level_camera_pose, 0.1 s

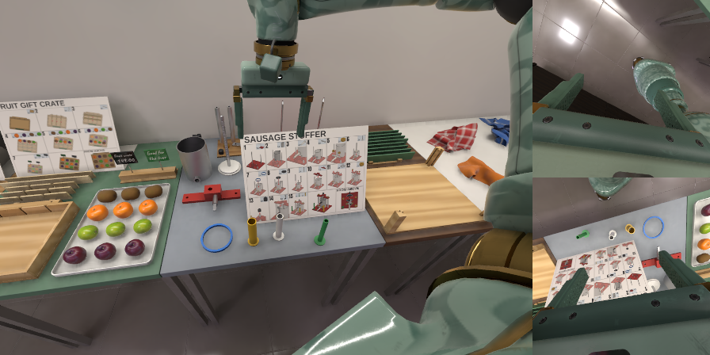R 10 229 375, -4 100 -7, -99 -5 -12, 110. L -511 283 -79, 0 100 1, 87 0 49, 110. Base. Camera 625, 0 69 72, 100 0 0
R502557344496600493401495488110 L372571230500600501587500549110 B500500500

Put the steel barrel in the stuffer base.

R504556347501600499401500486110
